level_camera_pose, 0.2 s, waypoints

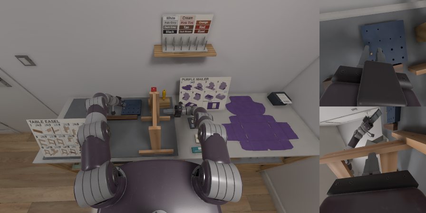R 39 757 520, -100 1 -2, 1 100 0, 0. L -316 828 647, 18 86 48, 95 -2 -32, 23. Base. Head -1 53. Camera 921, 0 80 60, 100 0 0
R510689380400501498501600500000 L421707412518586548595498468023 B500500500 E500500

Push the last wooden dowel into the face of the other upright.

L421708411515586548595501468023
